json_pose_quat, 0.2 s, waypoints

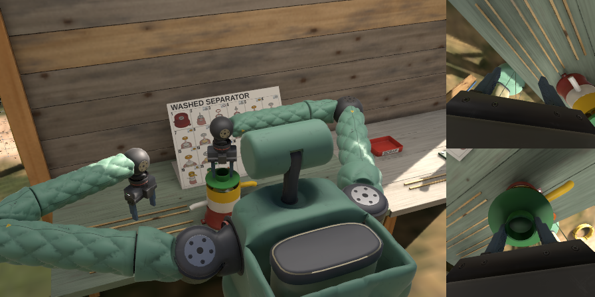R 608 2 230, 0 0 -100, -30 -95 0, 57. L 500 331 230, 1 -1 -100, 61 -79 1, 79. Base. Camera -656 407 1199, 80 -26 -54, -32 -95 -2
{"right": {"position": [0.608, 0.002, 0.230], "rotation": [0.002, -0.988, 0.151, -0.002], "gripper": 0.057}, "left": {"position": [0.500, 0.331, 0.230], "rotation": [0.005, 0.947, 0.322, 0.001], "gripper": 0.079}, "base": [0.000, 0.000, 0.000]}

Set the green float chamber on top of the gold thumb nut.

{"right": {"position": [0.608, 0.001, 0.230], "gripper": 0.047}, "left": {"position": [0.501, 0.329, 0.230]}}
